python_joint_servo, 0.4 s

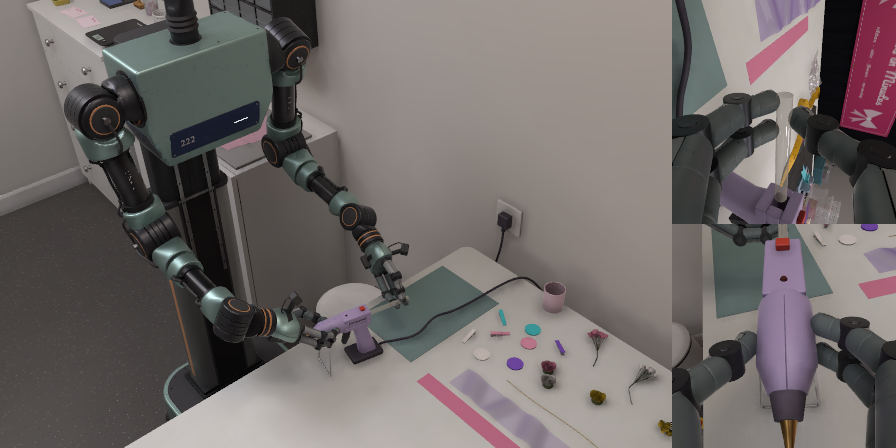R joints 2 -8 85 52 -77 4, 472 14 862, 19 85 -50, 98 -22 0, 34, tips 0 -25 145, 12 26 146, -12 27 146. L joints -19 2 101 39 -20 139, 511 200 861, 89 -21 -40, 39 -11 91, 6, tips 0 12 145, 12 -11 146, -12 -11 147. Torso joints 793. Camera 1469 -655 2030, -65 47 -59, 62 79 -6
right.servo_j([0.040, -0.141, 1.475, 0.905, -1.342, 0.070])
right.gripper.move(0.034)
right.move_thumb(0.000, -0.025, 0.145)
right.move_index(0.012, 0.026, 0.146)
right.move_middle(-0.012, 0.027, 0.146)
left.servo_j([-0.335, 0.041, 1.767, 0.678, -0.350, 2.418])
left.gripper.move(0.006)
left.move_thumb(0.000, 0.012, 0.145)
left.move_index(0.012, -0.011, 0.146)
left.move_middle(-0.012, -0.011, 0.147)
torso.move(0.793)

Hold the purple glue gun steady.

right.servo_j([0.040, -0.141, 1.476, 0.904, -1.342, 0.071])
right.gripper.move(0.020)
right.move_thumb(0.000, -0.014, 0.142)
right.move_index(0.012, 0.017, 0.144)
right.move_middle(-0.012, 0.018, 0.144)
left.servo_j([-0.341, 0.033, 1.771, 0.675, -0.350, 2.413])
left.gripper.move(0.000)
left.move_thumb(0.000, 0.000, 0.140)
left.move_index(0.012, -0.002, 0.143)
left.move_middle(-0.012, -0.002, 0.143)
